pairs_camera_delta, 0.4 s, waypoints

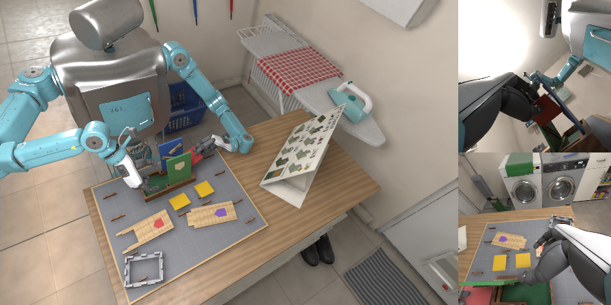R -242 77 839, 46 11 88, 13 97 -19, 42, tips 15 8 125, 15 86 126, 6 43 74. L -126 -2 1020, -86 50 -9, 17 46 87, 1, tips 14 -40 123, 22 -56 125, 2 -56 125. Base. Camera 1814, 12 -60 -79

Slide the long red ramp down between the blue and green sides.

R: grip=-1 thumb thumb_x=+0 thumb_y=+0 thumb_z=+0 index index_x=+0 index_y=+1 index_z=+0 middle middle_x=+0 middle_y=+0 middle_z=+0 | L: position x=-6 y=+4 z=+1 rotation rx=+0.0 ry=-0.2 rz=+0.0 grip=-1 thumb thumb_x=+0 thumb_y=-5 thumb_z=-2 index index_x=+0 index_y=+3 index_z=-1 middle middle_x=+0 middle_y=+3 middle_z=-1 | base forward=+0 left=+0 turn_left=+0.0
